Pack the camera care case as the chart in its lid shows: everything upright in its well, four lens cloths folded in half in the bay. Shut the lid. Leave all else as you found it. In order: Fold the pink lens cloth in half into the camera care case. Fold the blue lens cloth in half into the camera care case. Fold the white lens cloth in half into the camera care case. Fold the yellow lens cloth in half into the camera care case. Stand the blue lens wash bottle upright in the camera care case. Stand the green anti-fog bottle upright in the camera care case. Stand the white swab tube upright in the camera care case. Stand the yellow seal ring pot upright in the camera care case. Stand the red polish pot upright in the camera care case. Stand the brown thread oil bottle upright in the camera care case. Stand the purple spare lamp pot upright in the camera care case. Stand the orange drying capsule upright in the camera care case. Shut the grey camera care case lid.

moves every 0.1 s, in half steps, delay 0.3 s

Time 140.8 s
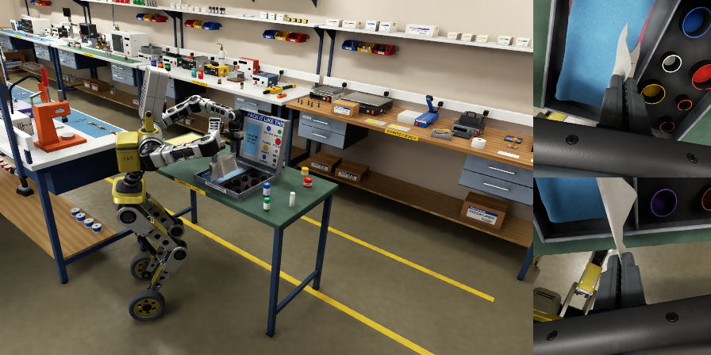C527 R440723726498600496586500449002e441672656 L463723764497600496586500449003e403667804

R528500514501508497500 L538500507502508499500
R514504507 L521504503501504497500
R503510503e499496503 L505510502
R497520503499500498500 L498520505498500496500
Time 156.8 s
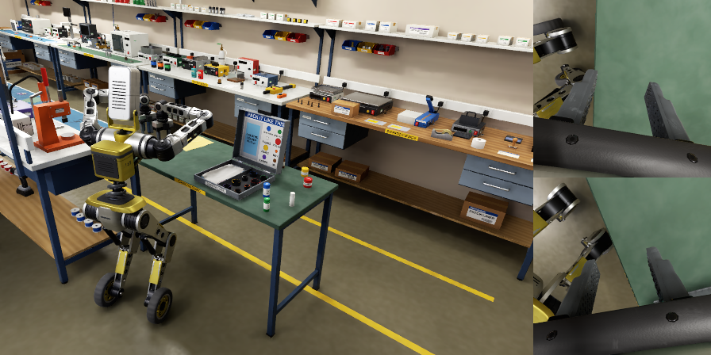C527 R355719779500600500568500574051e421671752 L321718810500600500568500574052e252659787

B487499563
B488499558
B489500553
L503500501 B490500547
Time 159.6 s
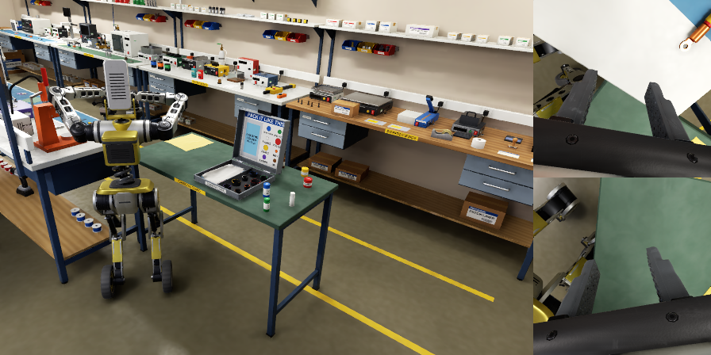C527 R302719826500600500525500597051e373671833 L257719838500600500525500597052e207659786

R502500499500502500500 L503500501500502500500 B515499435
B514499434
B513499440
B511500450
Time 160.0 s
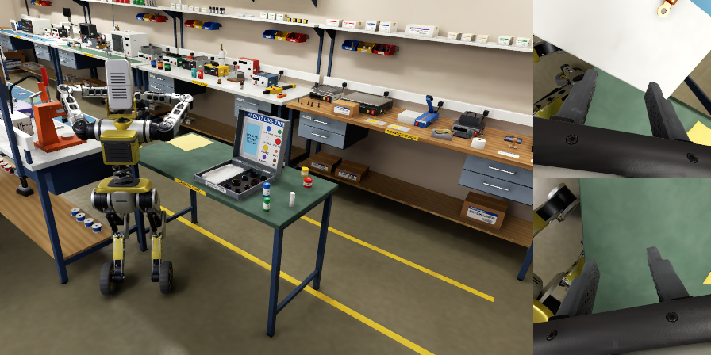C527 R310719830500600500536500593051e384671828 L267719846500600500535500594052e214659803

B508500464
L497500499 B504500482
B501500495
R498498501500498500500 L496500500 B500500499
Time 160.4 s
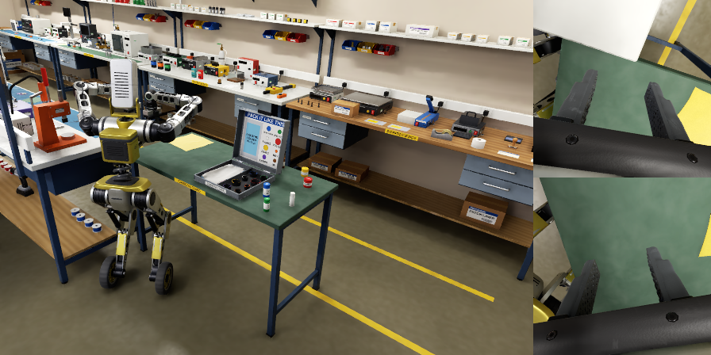C527 R329719834500600500555500584051e399671819 L290719860500600500555500584052e226659826

R498500501 B500500498
L500500500 B501500496
B502500494
B502500492
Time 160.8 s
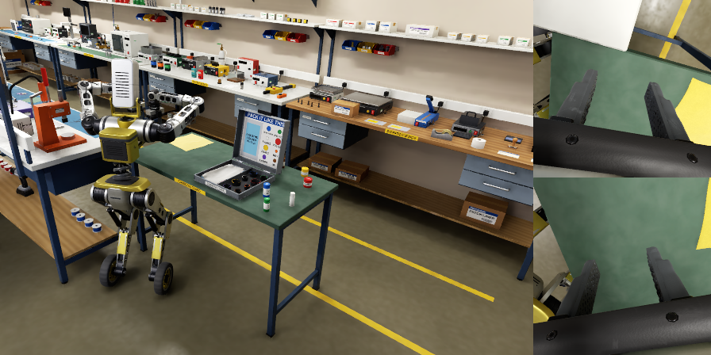C527 R331718835500600500557500582051e401671817 L293719861500600500557500582052e229659830

B502500491
B502500490
B503500488
B503500487
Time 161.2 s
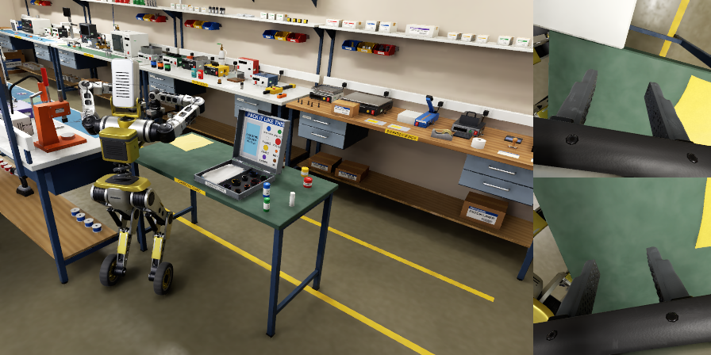C527 R333719835500600500558500581051e402671816 L295719862500600500559500581052e230659831

B503500486
B503500486
B503500485
B503500484
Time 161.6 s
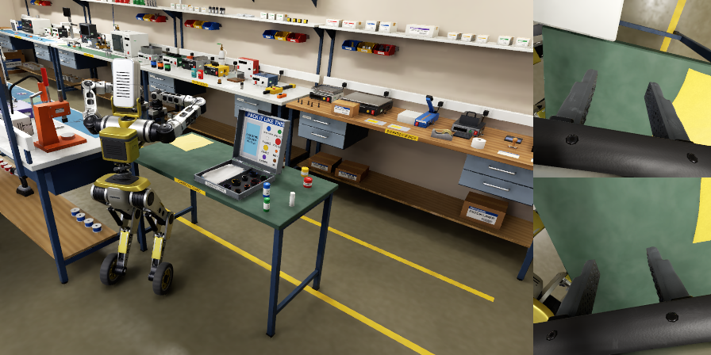C527 R336719835500600500561500580051e405671814 L299718863500600500561500579052e233659835

B504500483
B504500483
B504500483
B504500482
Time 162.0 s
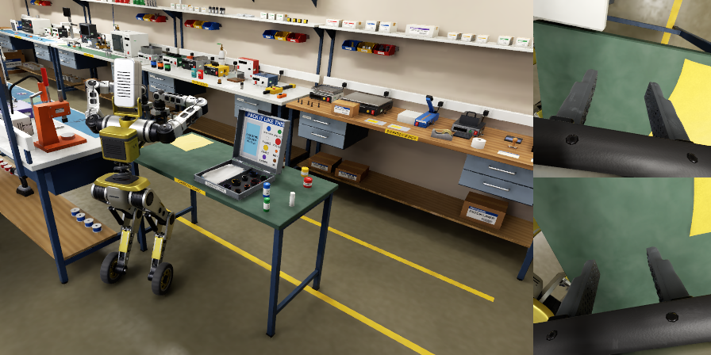C527 R340719835500600500564500577051e408671811 L304719865500600500565500576052e237659840

B504500482
B504500483
B504500483
B503500483
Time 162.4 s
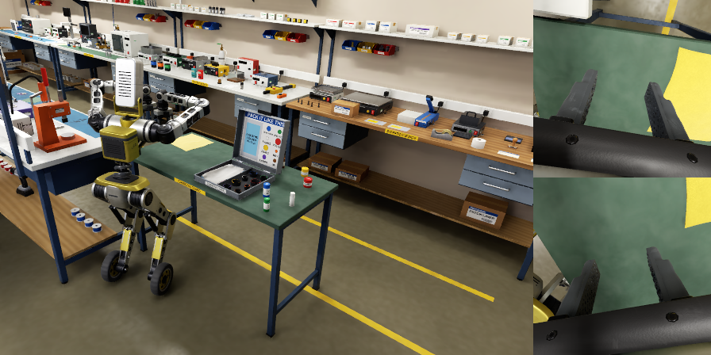C527 R345719835500600500569500573051e411671808 L311718867500600500569500572052e243659846

B503500483
B503500484
B504500485
B503499486
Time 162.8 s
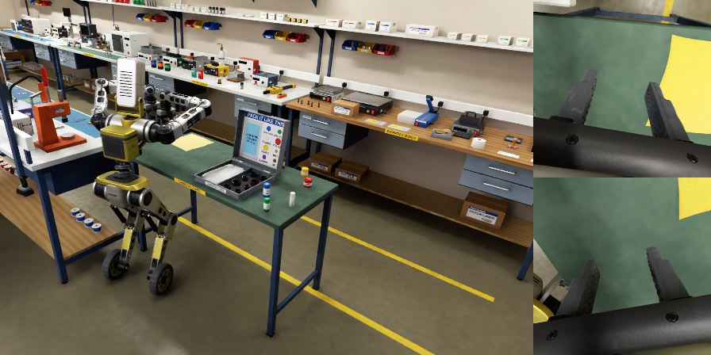C527 R350719835500600500572500569051e414671804 L318719869500600500573500569052e248659851

B503499487
B503500488
B503501489
B502500490
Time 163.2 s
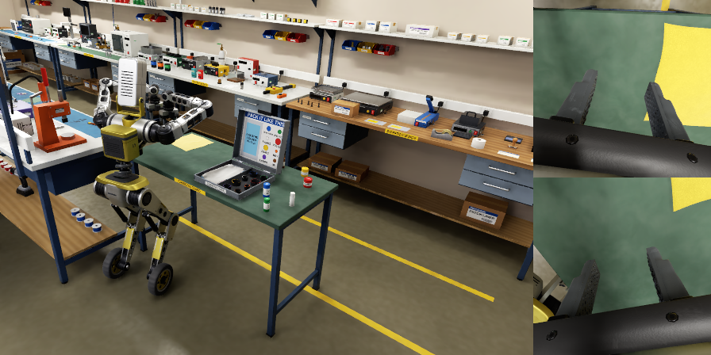C527 R354719835500600500575500566051e417671800 L323719870500600500576500565052e253659855

B501500492
B501500493
B501500495
B501500496
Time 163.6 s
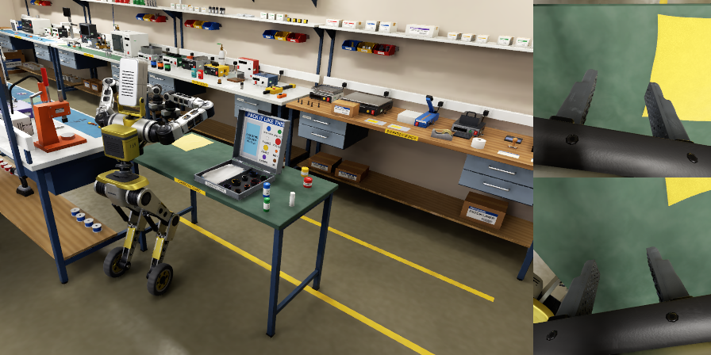C527 R357719834500600500578500563051e419671798 L328719870500600500578500562052e257659858

hold
hold
hold
hold
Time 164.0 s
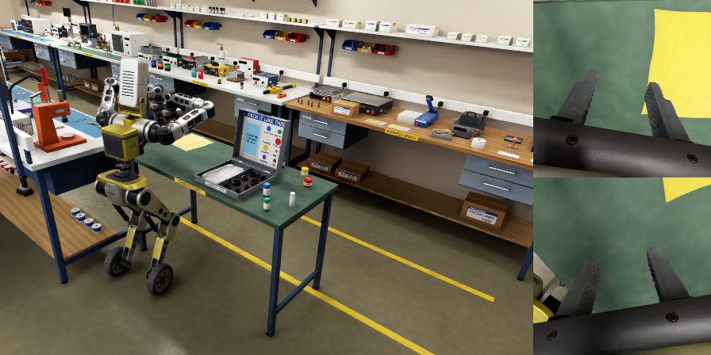C527 R358719834500600500579500562051e420671797 L330719870500600500579500561052e259659859

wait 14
R505504506 L505504506500498500500
R512508517500498500500 L509508516
R523514531500496500500 L517514527500496500500
R531518543500496500500 L522520538500494500500
R538524555500494500500 L529526549500494500500
